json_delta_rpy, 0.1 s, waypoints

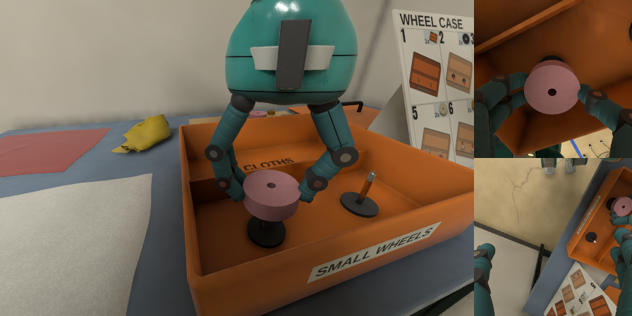R 293 -83 343, 0 0 -100, 0 100 0, 126, tips 0 -75 146, 12 74 147, -12 74 147. L 301 141 80, 1 0 -100, 57 -82 1, 51, tips 0 34 145, 12 -35 146, -12 -34 146. Base. Head 45 30. Camera 172 64 197, 61 61 -50, 71 -71 0

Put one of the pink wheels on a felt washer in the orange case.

{"right": {"position": {"x": -0.1, "y": 0.0, "z": 0.0}, "rotation": {"roll": 0.1, "pitch": -0.1, "yaw": 0.0}}, "left": {"position": {"x": 0.5, "y": 0.5, "z": -6.6}, "rotation": {"roll": 0.3, "pitch": 0.2, "yaw": -0.1}, "grip": 0.30, "thumb": {"thumb_x": 0.0, "thumb_y": -15.7, "thumb_z": -3.3}, "index": {"index_x": 0.0, "index_y": 12.5, "index_z": -2.0}, "middle": {"middle_x": 0.0, "middle_y": 12.6, "middle_z": -2.0}}, "base": {"forward": -0.1, "left": -0.4, "turn_left": 0.0}, "head": {"pan": 0.0, "tilt": -0.3}}
